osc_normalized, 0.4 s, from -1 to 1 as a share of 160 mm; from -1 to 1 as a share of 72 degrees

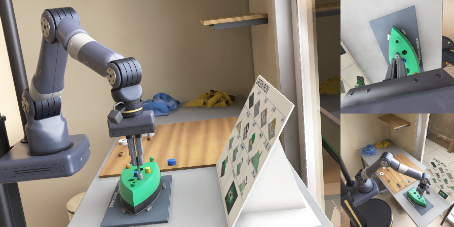R 431 -442 919, 1 0 -100, -100 0 -1, 4. Base. Camera 591 -1496 1269, -6 97 -22, 99 3 -12

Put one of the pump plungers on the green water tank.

[-0.004, -0.002, -0.019, 0.000, 0.000, 0.000, 0.74, 0.000, 0.000, 0.000]
